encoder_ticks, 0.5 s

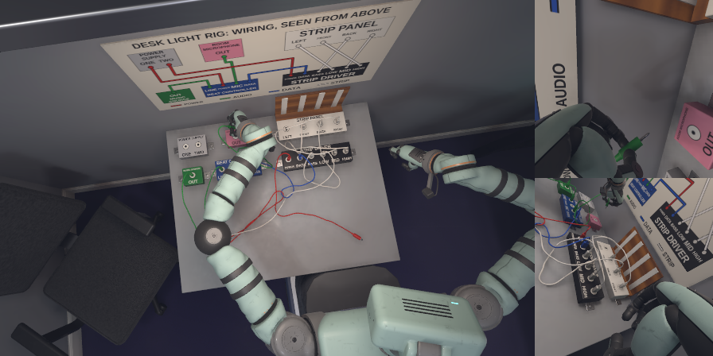R joints 91 81 -63 120 104 -70 50, 514 -174 175, 0 0 -100, 82 58 0, 11, tips 15 23 91, 15 56 92, 5 37 62. L joints 100 56 -87 74 74 -85 59, 712 320 128, 3 62 -79, -100 6 1, 0, tips 16 -29 90, 16 -45 92, 6 -38 53. Torso joints 163. Base. Camera 355 232 1150, 17 -1 -99, -15 -99 -2
3085,2968,1336,3417,3229,1247,2618,11,15,23,91,15,56,92,5,37,62,3189,2688,1061,2893,2887,1080,2721,0,16,-29,90,16,-45,92,6,-38,53,163,0,0,2048

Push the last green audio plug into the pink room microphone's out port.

3086,2969,1337,3418,3231,1246,2618,11,15,23,91,14,56,92,5,36,62,3165,2568,956,2827,2781,952,2820,0,18,-45,81,20,-30,81,6,-38,53,162,0,0,2048
